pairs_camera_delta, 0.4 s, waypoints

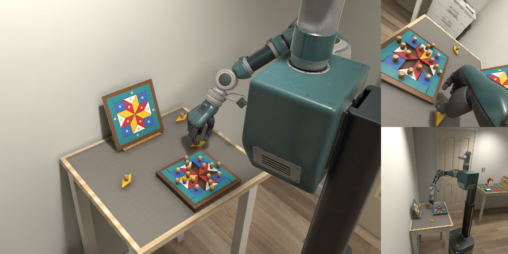R 36 44 1357, -3 79 61, -82 33 -47, 16, tips 15 25 125, 15 68 125, 6 43 74, -10 41 65, -21 40 59. Camera 923, 3 -80 -61

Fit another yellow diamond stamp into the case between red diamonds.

position x=-7 y=-19 z=+40 rotation rx=-0.4 ry=+4.0 rz=+3.3 grip=+1 thumb thumb_x=+0 thumb_y=+0 thumb_z=+0 index index_x=+0 index_y=+0 index_z=+0 middle middle_x=+0 middle_y=+0 middle_z=+0 ring ring_x=+0 ring_y=+0 ring_z=+0 little little_x=+0 little_y=-1 little_z=+1
